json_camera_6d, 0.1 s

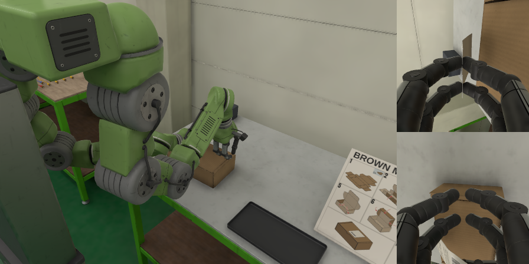R 109 75 1098, 16 70 70, -59 63 -50, 6, tips 18 -11 146, 18 11 146, -18 11 146, -18 -11 147. L 10 28 1152, 56 -5 83, -25 94 22, 0, tips 18 4 147, 18 -7 147, -18 -6 146, -18 6 146. Base. Camera 1614, 0 -84 -54
{"right": {"position": [0.109, 0.075, 1.098], "rotation": [0.793, 0.332, -0.511, -0.588, 0.634, -0.502], "gripper": 0.006, "thumb": [0.018, -0.011, 0.146], "index": [0.018, 0.011, 0.146], "middle": [-0.018, 0.011, 0.146], "ring": [-0.018, -0.011, 0.147]}, "left": {"position": [0.010, 0.028, 1.152], "rotation": [0.790, 0.336, -0.513, -0.255, 0.941, 0.224], "gripper": 0.000, "thumb": [0.018, 0.004, 0.147], "index": [0.018, -0.007, 0.147], "middle": [-0.018, -0.006, 0.146], "ring": [-0.018, 0.006, 0.146]}, "base": [0.000, 0.000, 0.000]}

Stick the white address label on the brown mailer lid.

{"right": {"position": [0.109, 0.075, 1.098], "rotation": [0.793, 0.332, -0.511, -0.588, 0.634, -0.502], "gripper": 0.006, "thumb": [0.018, -0.012, 0.146], "index": [0.018, 0.011, 0.147], "middle": [-0.018, 0.011, 0.147], "ring": [-0.018, -0.012, 0.147]}, "left": {"position": [0.010, 0.028, 1.152], "rotation": [0.790, 0.336, -0.513, -0.255, 0.941, 0.224], "gripper": 0.000, "thumb": [0.018, -0.007, 0.141], "index": [0.018, 0.012, 0.137], "middle": [-0.018, 0.010, 0.138], "ring": [-0.018, -0.007, 0.139]}, "base": [0.000, 0.000, 0.000]}
